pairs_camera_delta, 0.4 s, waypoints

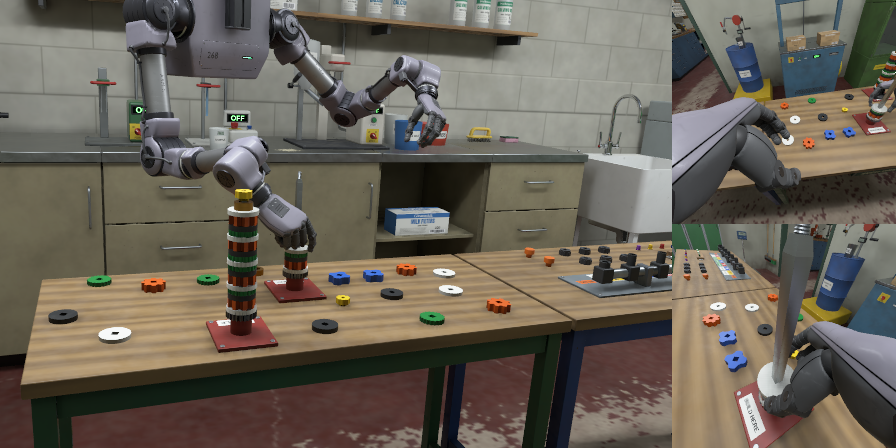R -88 49 1383, 13 77 62, 88 20 -43, 35, tips 16 10 125, 23 76 126, 5 44 67, -12 41 60, -27 39 54. L 219 -234 1714, -45 89 0, -55 -28 79, 45, tips 15 -17 124, 23 -77 125, 5 -77 125, -11 -40 66, -27 -38 59. Base. Camera 493, 6 -97 -24

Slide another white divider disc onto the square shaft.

R: position x=-2 y=-3 z=-3 rotation rx=-0.1 ry=+0.0 rz=+0.1 grip=+1 thumb thumb_x=+0 thumb_y=-1 thumb_z=+0 index index_x=+0 index_y=+1 index_z=+0 middle middle_x=+0 middle_y=+0 middle_z=+1 ring ring_x=+0 ring_y=+0 ring_z=+0 little little_x=+0 little_y=+0 little_z=+1 | L: position x=+0 y=+0 z=+0 thumb thumb_x=+0 thumb_y=+0 thumb_z=+0 index index_x=+0 index_y=+0 index_z=+0 ring ring_x=+0 ring_y=+0 ring_z=+0 little little_x=+0 little_y=+0 little_z=+0 | base forward=+0 left=+0 turn_left=+0.0
